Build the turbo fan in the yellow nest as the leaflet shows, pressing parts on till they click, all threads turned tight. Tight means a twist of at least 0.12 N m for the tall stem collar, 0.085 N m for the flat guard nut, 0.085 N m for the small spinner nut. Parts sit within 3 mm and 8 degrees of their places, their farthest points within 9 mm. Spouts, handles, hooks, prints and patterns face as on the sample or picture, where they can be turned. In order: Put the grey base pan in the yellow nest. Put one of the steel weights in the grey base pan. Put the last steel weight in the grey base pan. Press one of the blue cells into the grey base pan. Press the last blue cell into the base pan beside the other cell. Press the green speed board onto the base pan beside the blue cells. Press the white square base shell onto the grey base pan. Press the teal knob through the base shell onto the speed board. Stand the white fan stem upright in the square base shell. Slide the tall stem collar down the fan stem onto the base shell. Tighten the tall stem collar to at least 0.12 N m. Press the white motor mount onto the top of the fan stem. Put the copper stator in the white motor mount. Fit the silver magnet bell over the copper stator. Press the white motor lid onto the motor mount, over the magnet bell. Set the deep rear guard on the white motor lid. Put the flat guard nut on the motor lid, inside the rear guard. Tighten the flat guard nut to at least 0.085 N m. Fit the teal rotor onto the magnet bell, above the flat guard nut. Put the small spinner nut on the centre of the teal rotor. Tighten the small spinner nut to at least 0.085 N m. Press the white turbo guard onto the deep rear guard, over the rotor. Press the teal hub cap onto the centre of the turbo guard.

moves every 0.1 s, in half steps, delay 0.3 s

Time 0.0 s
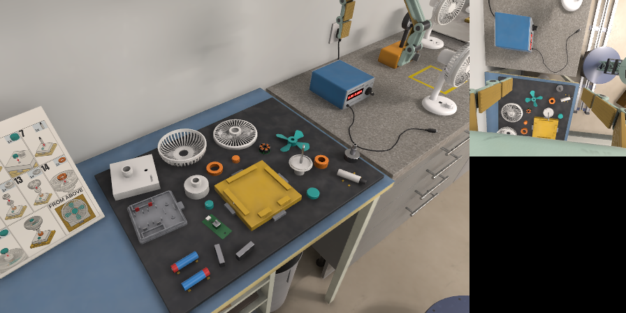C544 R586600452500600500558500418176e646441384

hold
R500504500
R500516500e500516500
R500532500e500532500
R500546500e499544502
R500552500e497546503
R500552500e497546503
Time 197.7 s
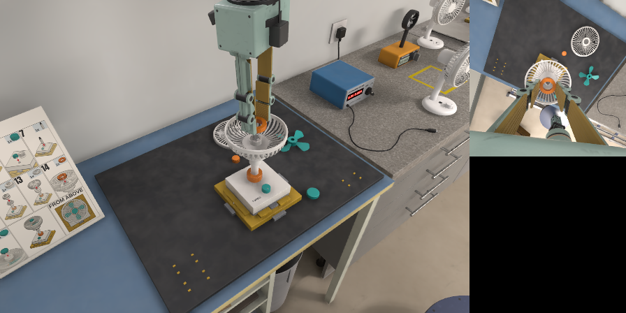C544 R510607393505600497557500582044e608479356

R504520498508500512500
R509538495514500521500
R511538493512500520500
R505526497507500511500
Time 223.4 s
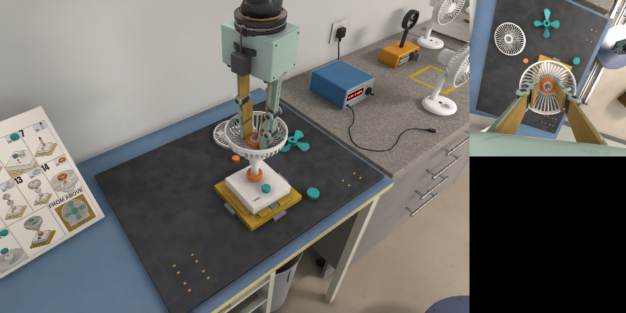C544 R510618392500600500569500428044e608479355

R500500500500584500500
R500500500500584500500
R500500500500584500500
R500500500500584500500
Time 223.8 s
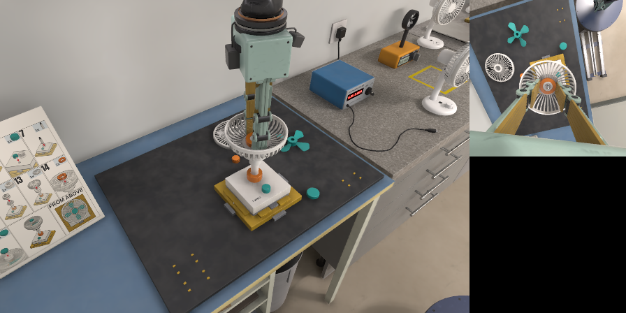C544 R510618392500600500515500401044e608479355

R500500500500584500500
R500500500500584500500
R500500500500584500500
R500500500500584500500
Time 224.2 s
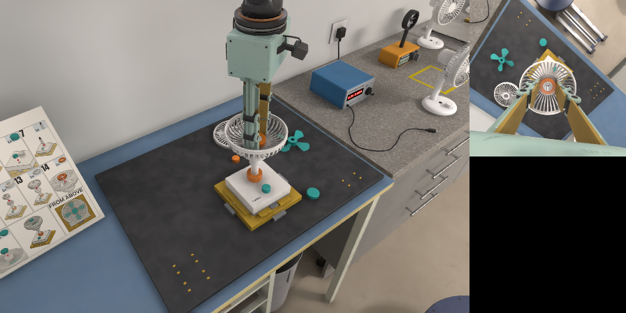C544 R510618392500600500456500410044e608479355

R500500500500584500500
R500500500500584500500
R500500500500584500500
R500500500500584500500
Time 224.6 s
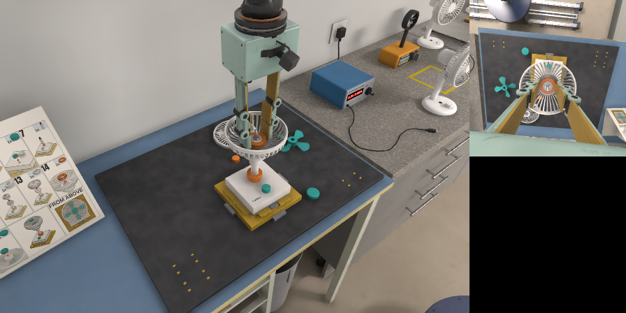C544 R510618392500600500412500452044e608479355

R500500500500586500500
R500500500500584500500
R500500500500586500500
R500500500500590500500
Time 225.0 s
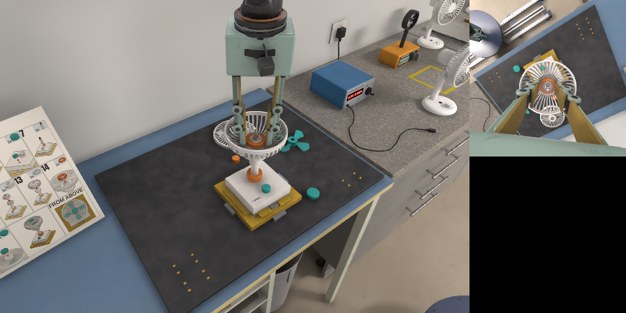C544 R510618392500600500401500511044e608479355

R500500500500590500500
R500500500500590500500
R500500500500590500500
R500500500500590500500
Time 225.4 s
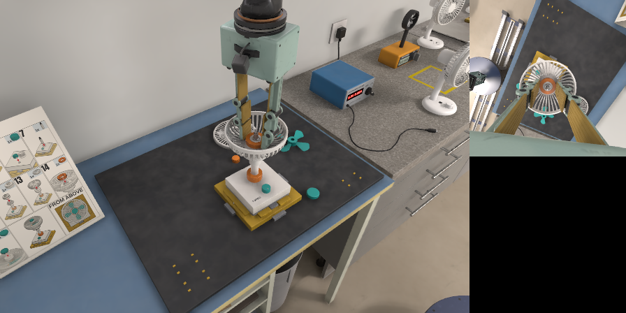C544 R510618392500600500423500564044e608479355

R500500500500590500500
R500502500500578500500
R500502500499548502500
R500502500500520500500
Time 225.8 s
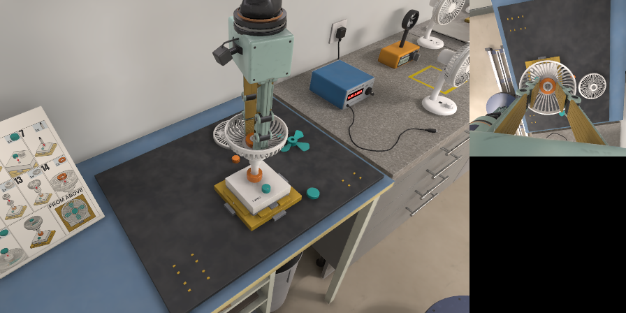C544 R510618392500600500475500597044e608479355

R500500500500506500500
hold
R502500501500502500511
hold
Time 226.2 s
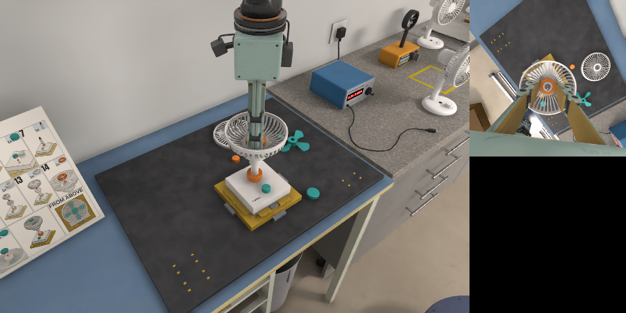C544 R510618392500600500510500600044e608479355

hold
hold
hold
hold
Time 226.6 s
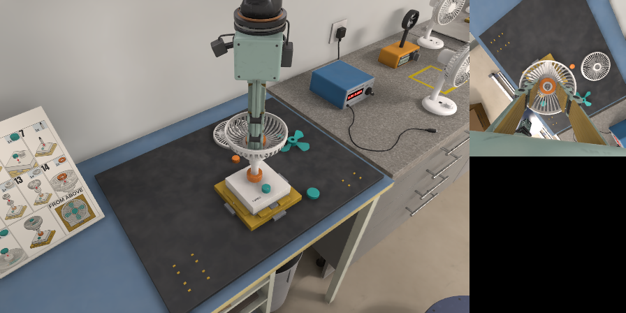C544 R510618393500600500510500600050e608479355

R498492499
R500482500
R502466501
R503454505
R511450519500498500500
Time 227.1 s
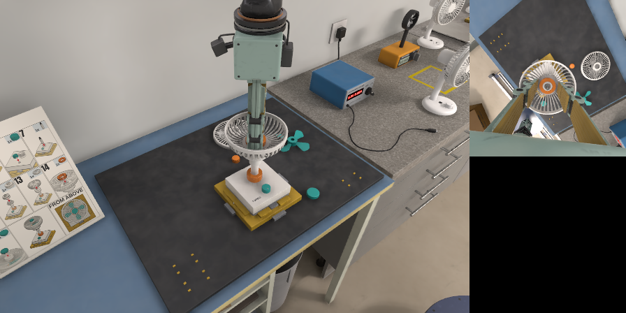C544 R510618393500600500511500599056e608479355

R521458535500494500485
R536476557500490500500
R550488576498488499500
R555502588498488499500
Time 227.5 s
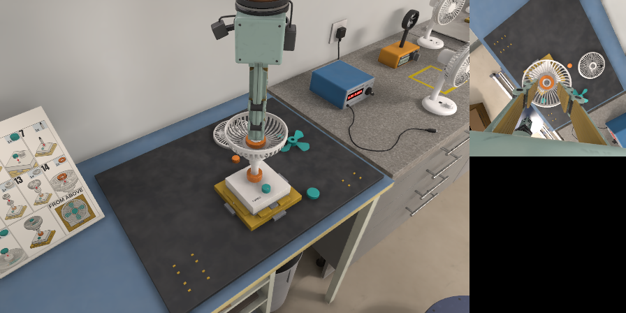C544 R511610393500600500511500599056e612476355

R554514587500488500500
R548536577501488498500
R543556568501490498500
R533580557501492498500
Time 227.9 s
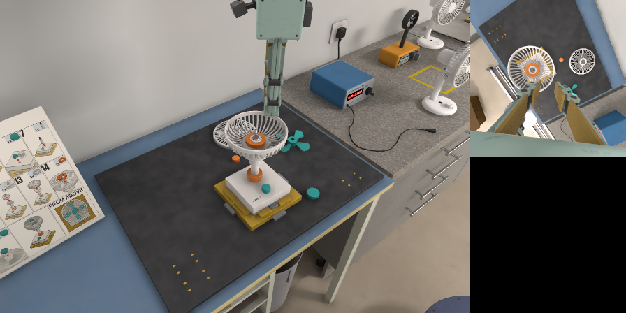C544 R520606408499600499502501600041e618474361

R531588548503492500500
R529594544504492498500
R529598544503494500500
R528596545503494500500
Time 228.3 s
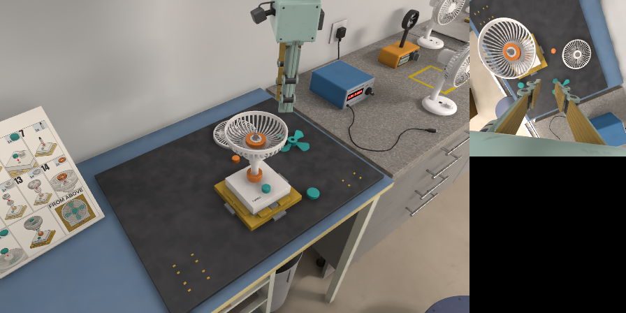C544 R529616422499600498495502600041e619477370

R529594547503494500500
R526588541503494500500
R524578537502494501500
R518558525
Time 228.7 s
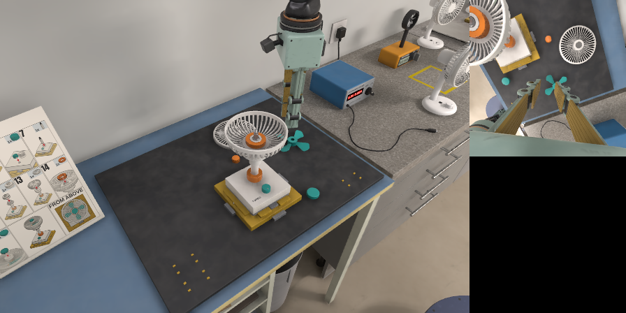C544 R535636432500600499490501599041e615483379

R510536516
R505516507504498501500
hold
hold
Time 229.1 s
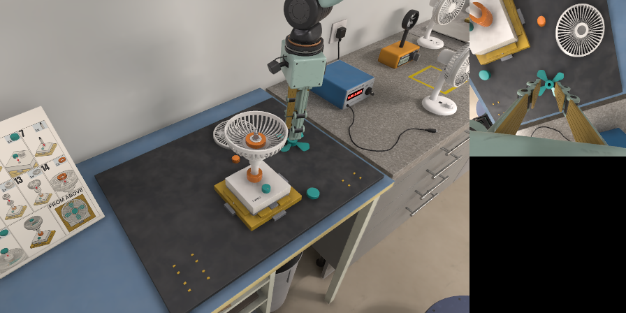C544 R540653439500600498486502599041e611490388

hold
hold
hold
hold
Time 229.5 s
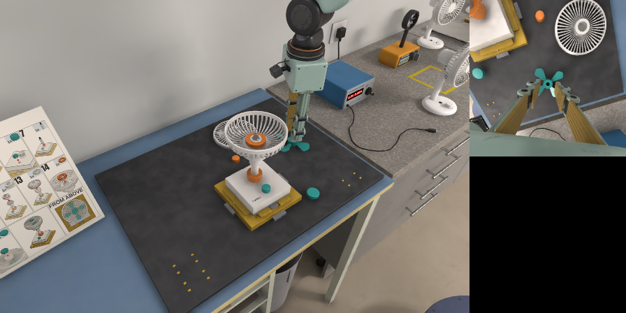C544 R541655440500600500485500599041e611491388

R500514500498502499500
R500526500
R499530502
R500518500
R500508500
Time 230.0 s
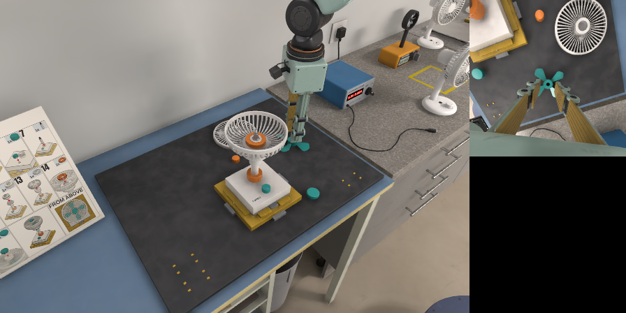C544 R541656440500600500486500599041e611491388

R500506500
R500504500500500500490
R500504500500500500490
R500502500500500500490
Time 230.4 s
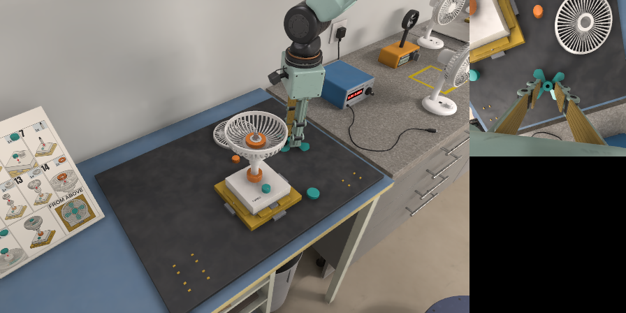C544 R541660440500600500486500599041e609494390

R500504500500500500487
hold
hold
hold
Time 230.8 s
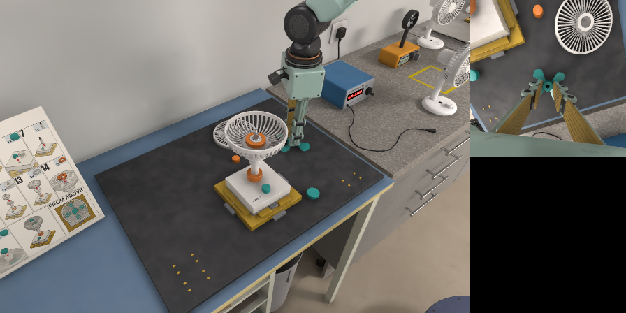C544 R541660440500600500486500599031e609494390

hold
hold
hold
R501494498
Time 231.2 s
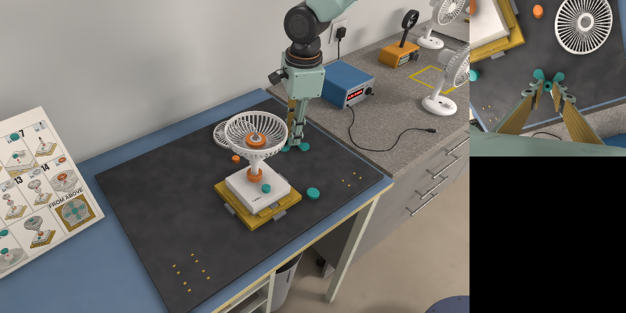C544 R541660440500600500486500599027e609494390

R500482497500498500500
R495456491500494500500
R490434484500488500500
R483414473500480500500
R478404467500474500500
R473396460498470499500
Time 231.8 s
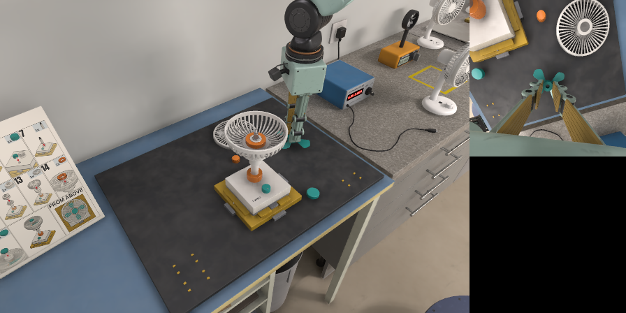C544 R540654439500600500483500599027e610492388

R473394457498468499500
R473396457498468499500
R473394457498468499500
R471400456498468499500
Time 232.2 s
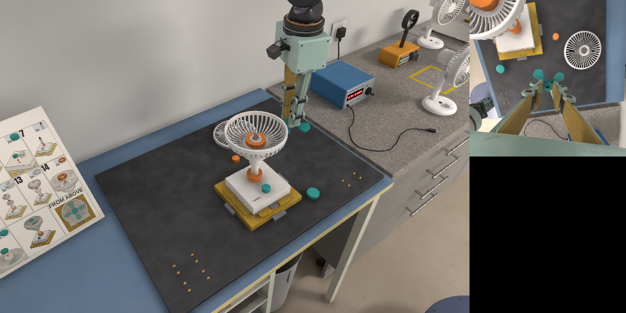C544 R536634432500600501464499593027e616483379

R469408452498464499500
R461426443498456499500
R455446431498448499500
R445472418498438499500
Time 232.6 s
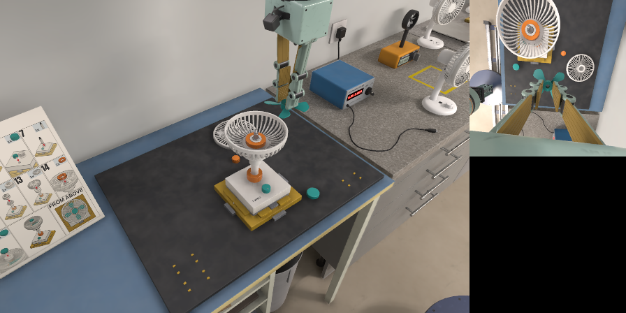C544 R531615424500600501446499584027e620476369

R442490410498432499500
R443504411497434500500
R452510423497442500500
R465510444496458502500
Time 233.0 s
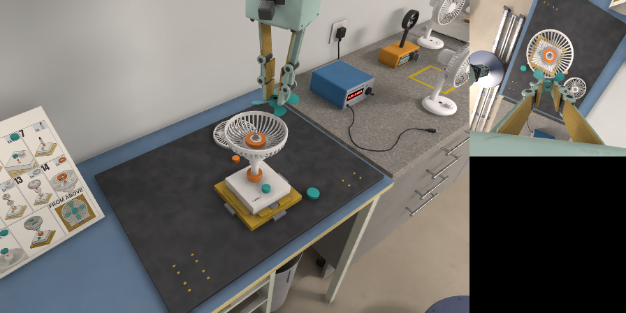C544 R520602408500600501416500554027e619473361

R476512466496474502500
R490508484497488503500
hold
hold
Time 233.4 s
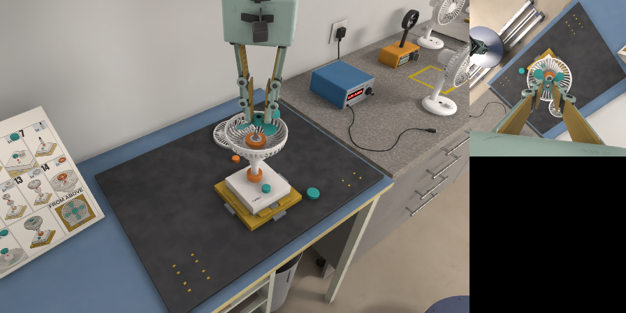C544 R511604394501600501402501519027e613476354

hold
hold
hold
hold
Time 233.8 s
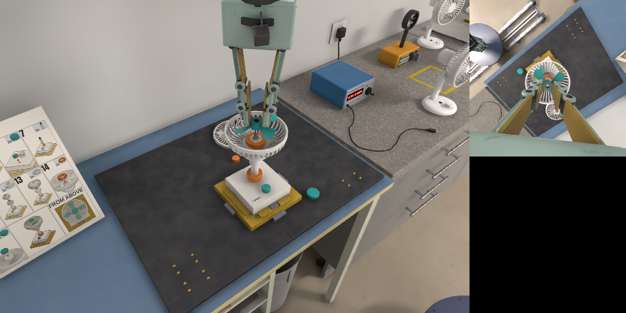C544 R510605392500600500401500516027e612476354

R500512500
R500522500498500499500
R500526500
R500520500
R500514500
R500510500
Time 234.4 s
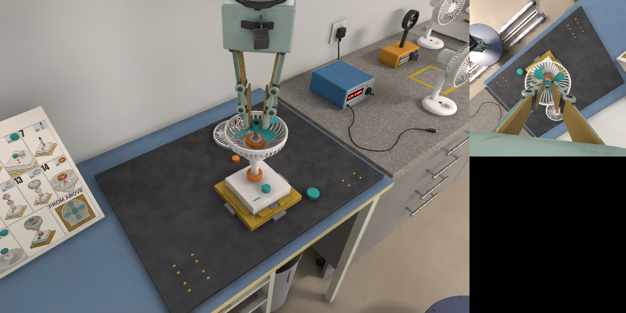C544 R510607392500600500401500516027e611476354

hold
R500502500
hold
hold
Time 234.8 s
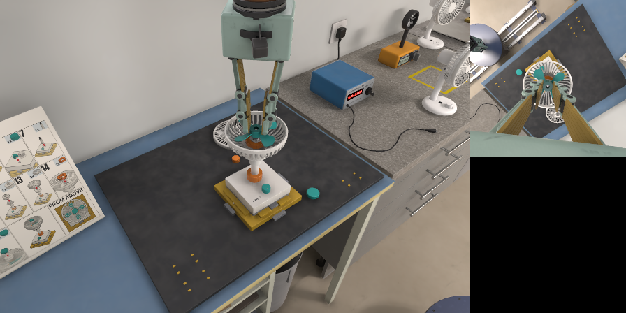C544 R510610392501600499401501516027e610477355

R500506500
R500510500
R500512500
R500508500
hold
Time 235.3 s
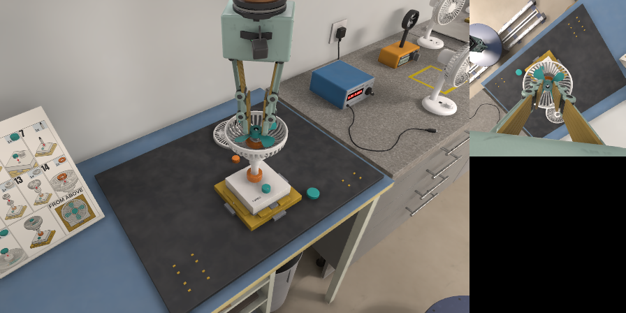C544 R510611392501600499401501516027e610478355

hold
hold
R500500500500500500510
hold
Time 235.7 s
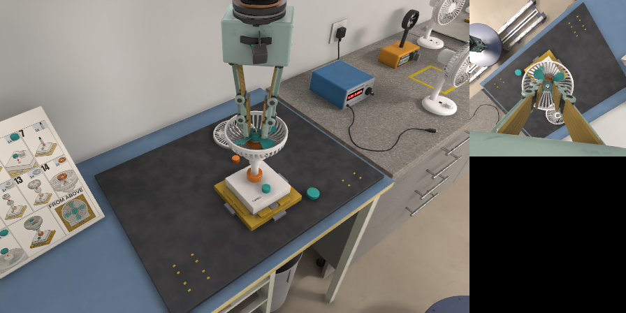C544 R510613392501600499401501516027e609478355

hold
hold
hold
hold
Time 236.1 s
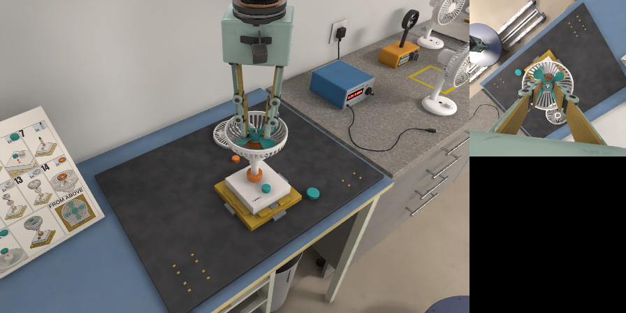C544 R510613392501600499401501516037e609478355

R500494500
R500484500
R503472503500494500500
R507468508500484500500
R513472518500468500500
R520482526497454500500
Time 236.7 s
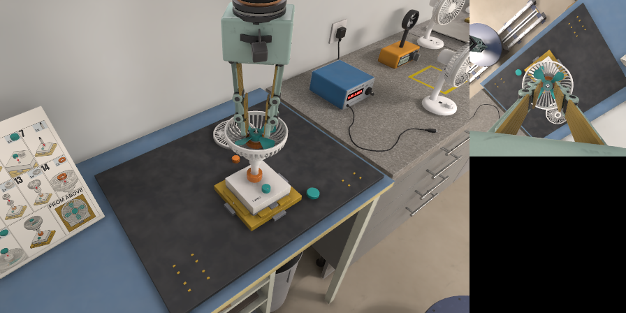C544 R510611392501600499401501516037e610478355

R525490533497442500500
R528496538497436500500
R530500539497432500500
R530502539498430499500
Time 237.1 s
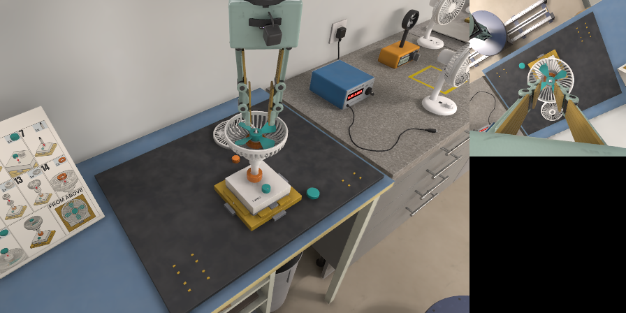C544 R513606396500600499400500495037e613476356

R530502539500430500500
R530500537499432502500
R532500541499432502500
R530504539497430500500
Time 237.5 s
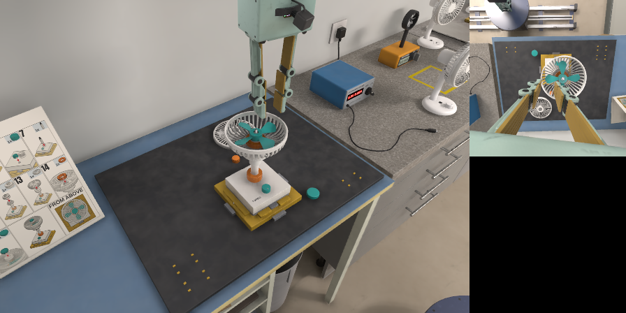C544 R519606404501600497414499449037e617475360

R528512538497430500500
R527524540499432502500
R524542540499432502500
R517558539499432502500
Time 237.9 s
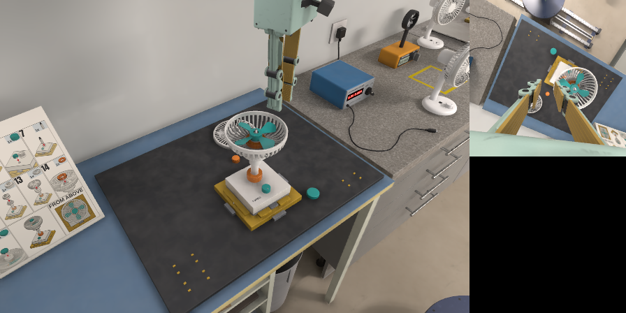C544 R524606410500600496443497418037e620474364

R502568532497432503500
R488566524499432504500
R472560513499432504500
R459556503499432504500
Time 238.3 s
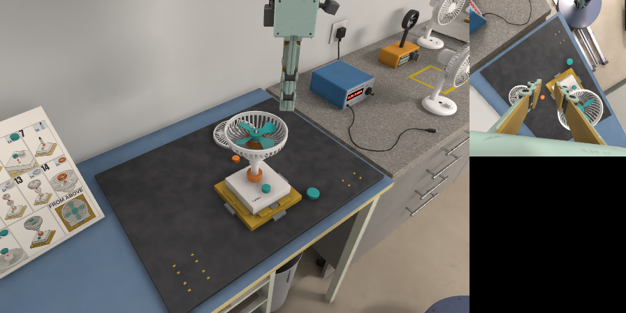C544 R530614420501600494496494400037e619476370

R451554497499432504500
R451552494498432506500
R451552494498430506500
R451552497498432509500
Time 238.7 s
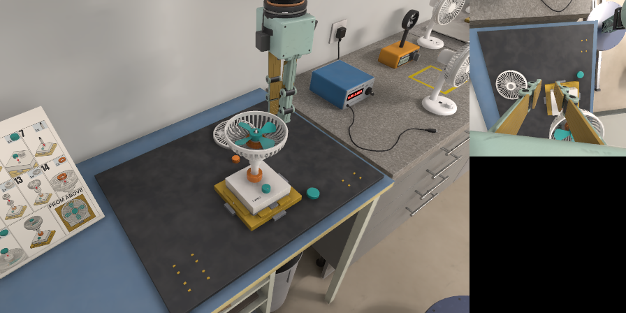C544 R525627423502600493544492411037e611484376

R450552496498432509500
R451552497497432507500
R450552498497432507500
R452552502495434509500
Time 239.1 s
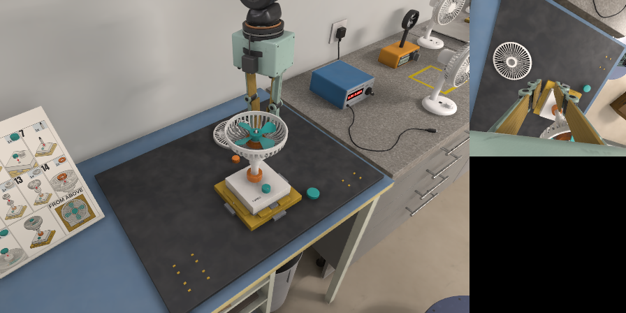C544 R516636422503600492578492438037e601494378

R456548503497436510500
R461542504498444509500
R470530502499460507500
R482520501499474504500
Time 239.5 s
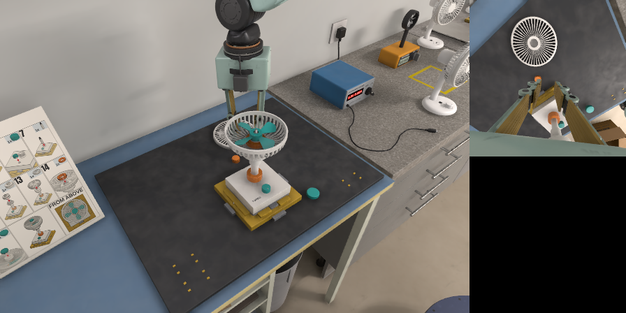C544 R506647422504599490598495483037e591505381

R492508501499488504500
hold
hold
hold
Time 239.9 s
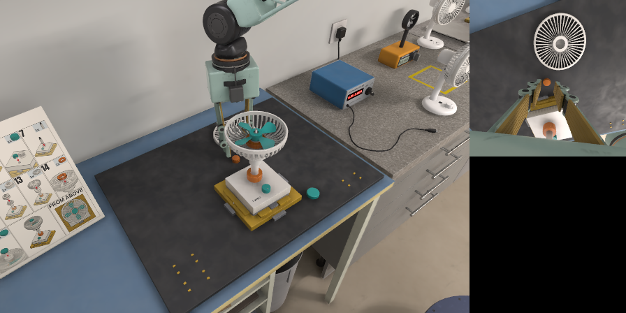C544 R498655422504599489598499521037e586513383

hold
hold
hold
R500518500
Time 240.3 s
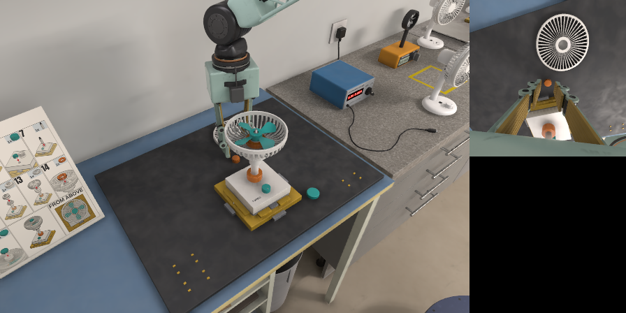C544 R498656422503599489597500522037e586513383

R500534500
R500538500
R500524500502500501500
hold
R500504500
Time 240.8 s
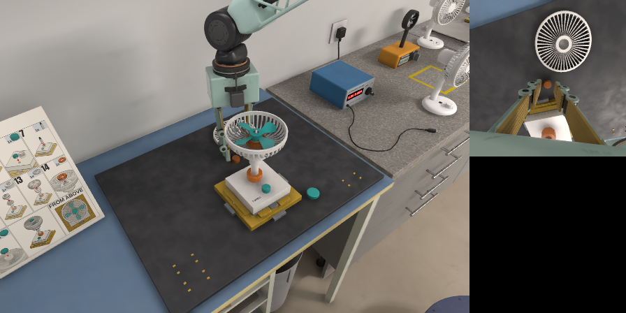C544 R498660422503599489597500522037e585514383

hold
R500500500500500500479
hold
hold
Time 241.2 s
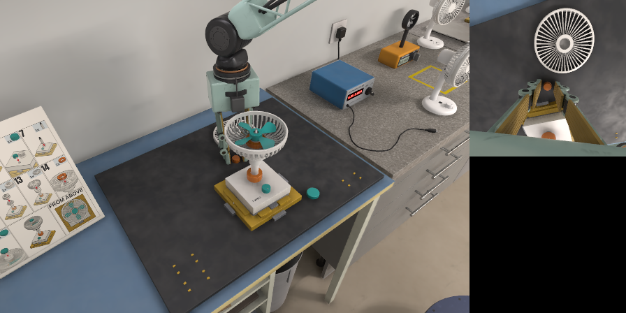C544 R498662423502599490597500522037e584515384

hold
hold
hold
hold
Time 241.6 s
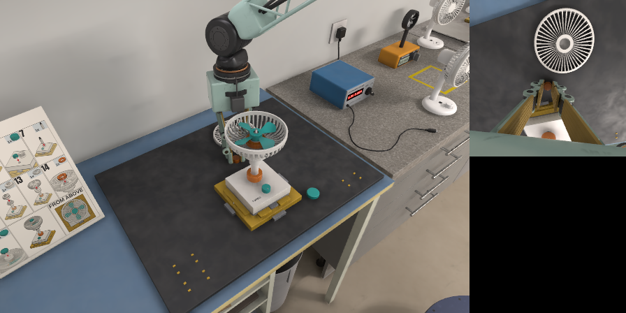C544 R498662423502599490597500522022e584515384

hold
R500494500
R504482501
R515462504
R529446505
R548432508
R561422508
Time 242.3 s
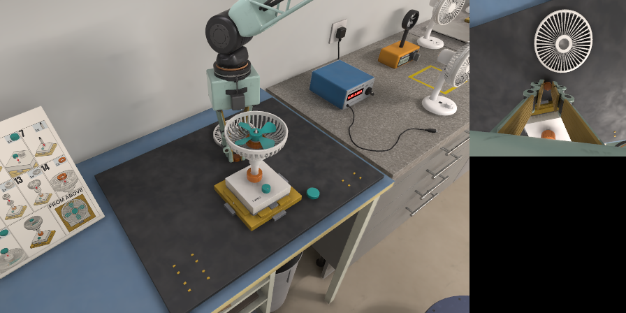C544 R498661423502599490597500522021e585514383

R572418503
R574418498
R574418490
R574416485
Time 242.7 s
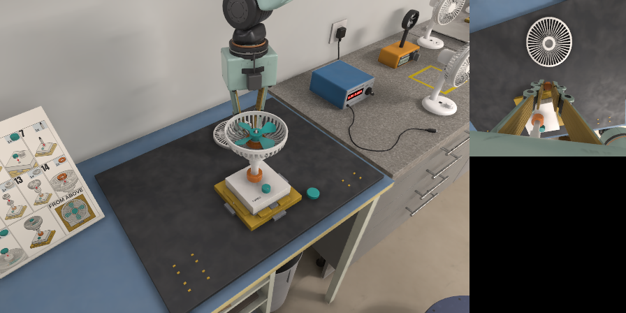C544 R509645424500600490597502522021e594503382

R571418475
R565416467
R551418456
R534420445
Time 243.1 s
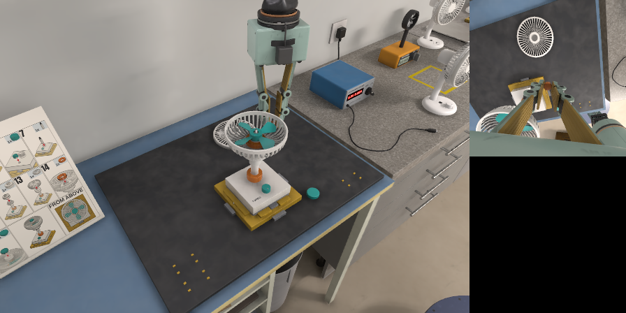C544 R524629422500600491597502522021e609487377

R503430436
R474444430
R441464432
R423482436
